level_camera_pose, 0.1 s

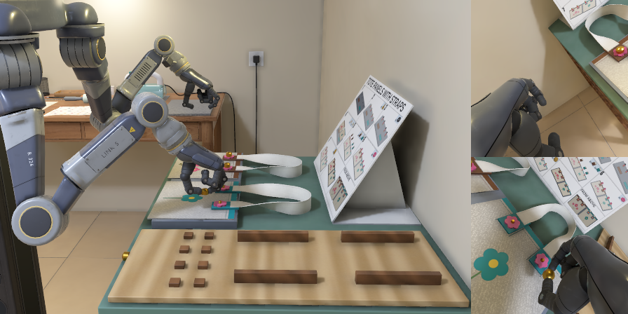R -73 416 1023, 0 100 -1, 95 0 30, 5, tips 18 32 106, 18 60 108, 6 45 62, -10 43 56, -22 42 51. L -118 345 1599, 0 100 0, -100 0 5, 30, tips 16 -16 107, 16 -78 108, 6 -44 74, -10 -40 66, -21 -39 60. Base. Camera 473, 0 30 95, 100 1 0
R482604506500600499595500530005t500500500i500500500m500500500r500500500l500500500 L470586650500600500400500505030t500500500i500500500m500500500r500500500l500500500 B500500500

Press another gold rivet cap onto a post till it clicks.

R487604518500600500595500530000t500505497i501493497m500499501l501499501 Lt500501500m500500499
